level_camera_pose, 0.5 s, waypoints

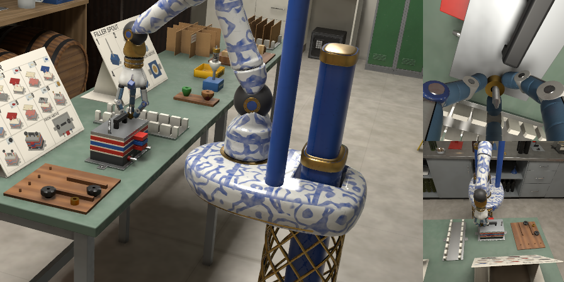R -197 666 1814, -1 100 -2, -89 0 45, 20, tips 0 -17 147, 17 10 147, -15 10 147. Base. Camera 1635, 3 38 93, 100 -8 0
R451666704499600498411500545020t500500500i500500500m500500500 B500500500

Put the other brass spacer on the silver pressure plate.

R448652693498600496411500545029t500494500i504502500m496502500 B500501500
